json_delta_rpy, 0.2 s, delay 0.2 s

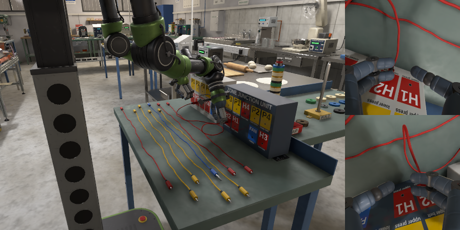R 475 -73 876, 20 8 -98, 24 96 12, 24, tips 0 -21 130, 12 20 130, -12 20 131. L 474 275 874, 17 -9 -98, -23 96 -13, 24, tips 0 21 130, 12 -20 131, -12 -20 131. Base. Camera -60 -850 1280, 35 86 -37, 92 -38 -1

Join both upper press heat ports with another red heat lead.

{"right": {"position": {"x": -8.3, "y": -30.6, "z": 0.2}, "rotation": {"roll": -0.2, "pitch": 0.2, "yaw": -7.8}}, "left": {"position": {"x": -8.7, "y": 14.4, "z": -0.1}, "rotation": {"roll": 0.5, "pitch": 0.4, "yaw": 8.3}}}
